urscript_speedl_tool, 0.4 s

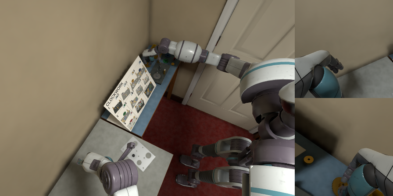R 21 1072 921, -1 100 0, -91 -1 40, 1, tips 22 43 153, 24 73 154, 9 54 86. L -176 748 84, 0 100 0, 96 0 -28, 119, tips 21 14 152, 30 -130 154, 6 -130 154. Base. Camera 1897, 2 88 48, 100 -2 0

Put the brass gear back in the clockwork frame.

speedl(in_tool([0.000, 0.000, -0.027, 0.00, 0.00, 0.00]), a=5) # right
rq_move(255) # right
set_thumb([0.000, 0.000, 0.000]) # right
set_index([0.000, 0.000, 0.000]) # right
set_middle([0.000, 0.000, -0.010]) # right
speedl(in_tool([0.000, 0.000, 0.000, 0.00, 0.00, 0.00]), a=5) # left
rq_move(0) # left
set_thumb([0.000, 0.000, 0.000]) # left
set_index([0.000, 0.000, 0.000]) # left
set_middle([0.000, 0.000, 0.000]) # left
set_base([0.000, 0.000, 0.000])
